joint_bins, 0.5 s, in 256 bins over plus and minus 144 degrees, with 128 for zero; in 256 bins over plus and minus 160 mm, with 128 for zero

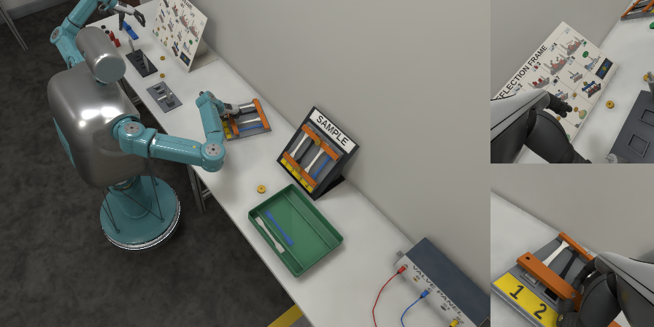R joints 90 52 -83 120 43 -85 90, 548 -216 28, 6 7 -100, 95 -32 3, 9, tips 18 30 107, 18 63 108, 7 45 63. L joints -7 78 52 103 94 -88 -13, 428 503 172, 0 0 -100, -94 33 0, 96, tips 15 12 123, 21 -106 124, 4 -106 125. Torso joints 211. Base. Camera -34 -1134 1281, 32 45 -83, 81 -59 0

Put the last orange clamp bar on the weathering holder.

129 128 126 128 127 129 129 0 128 128 128 128 128 128 128 128 128 128 128 128 128 128 128 128 255 128 128 128 128 128 128 128 128 128 127 128 128 128
